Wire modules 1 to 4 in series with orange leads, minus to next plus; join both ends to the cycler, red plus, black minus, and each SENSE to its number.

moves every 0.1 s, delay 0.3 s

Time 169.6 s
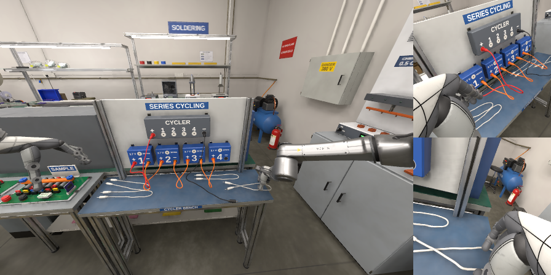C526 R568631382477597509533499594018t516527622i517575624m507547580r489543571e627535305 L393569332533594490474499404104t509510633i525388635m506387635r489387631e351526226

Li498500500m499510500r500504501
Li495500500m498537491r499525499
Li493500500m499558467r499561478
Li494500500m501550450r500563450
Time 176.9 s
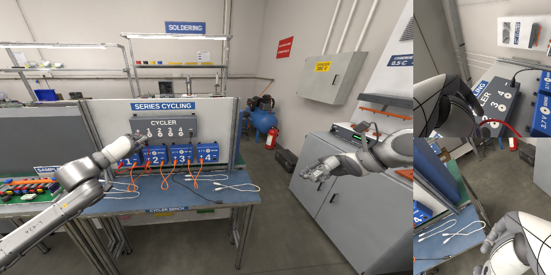C526 R579577336419558498534550579010t517532622i518570624m507547581r489543571e651529238 L437568377523527594429571497010t517468623i518431624m507453580r489457571e363603262

L557488445550508531500e513508514
L557501443550508531500e512506514
L556513442550509530500e511505514
L552523443549510530500e512504514
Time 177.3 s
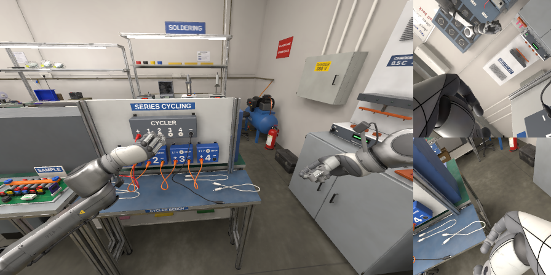C526 R579577336419558498534550579010t517532622i518570624m507547581r489543571e651529238 L460552359532468589409516539010t517468623i518430624m507453580r489457571e368607267

L547534447548510531500e512504514
L544543454547510531500e513502516
L545548465546511531500e514492527
L547544479541511529500e515476541
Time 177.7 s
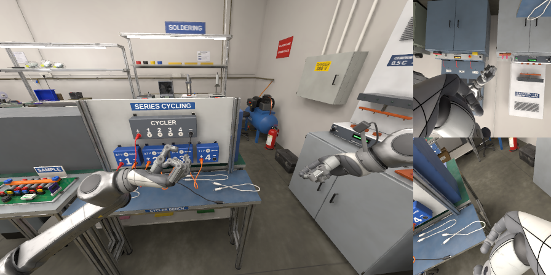C526 R579577336419558498534550579010t517532622i518570624m507547581r489543571e651529238 L486555333563437546422447534010t517468623i518430624m507453580r489457571e373610272

L544538491536511526500e516463550
L538535498533511525500i500501500e516456550
L530536501532510524500e517454545
L522535504531509523500e517453539
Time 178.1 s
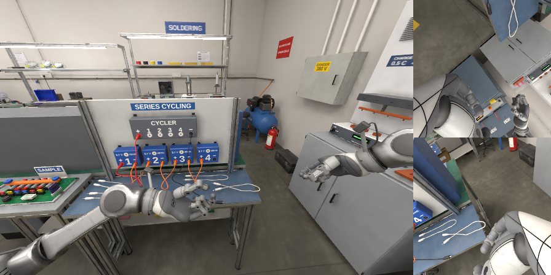C526 R579577336419558498534550579010t517532622i518570624m507547581r489543571e651529238 L507576316590457497457410492010t517468623i518430624m507453580r489457571e379608283

L515534508531510523500e518452535
L509532513530510522500e518452530
L504529516528509521500e517455525
L500525520527508520500e518455522
